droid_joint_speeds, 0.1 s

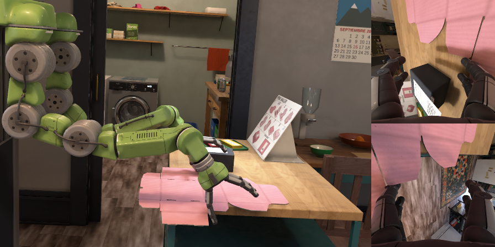R joints 1 -6 69 37 21 -72 19, 690 -206 885, 62 0 -79, 79 0 62, 126, tips 18 -74 147, 18 74 147, -18 74 147, -18 -74 147. L joints 2 -7 39 80 24 -76 19, 664 210 910, 75 -1 -67, -67 0 -75, 112, tips 19 64 146, 18 -64 147, -18 -64 147, -18 64 146. Torso joints 696. Base. Camera 459 -1463 1364, 5 98 -18, 100 -4 6

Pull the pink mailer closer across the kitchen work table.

[0.00, 0.02, 0.00, -0.01, 0.01, -0.01, 0.00, 0.00, -0.001, 0.017, 0.000, 0.000, -0.009, 0.000, 0.000, -0.009, 0.000, 0.000, 0.010, 0.000, 0.00, 0.00, 0.01, 0.00, 0.00, -0.02, 0.01, 0.09, 0.002, -0.019, -0.001, 0.000, 0.016, -0.002, 0.000, 0.016, -0.002, 0.000, -0.019, 0.003, 0.000, 0.000, 0.000, 0.00]
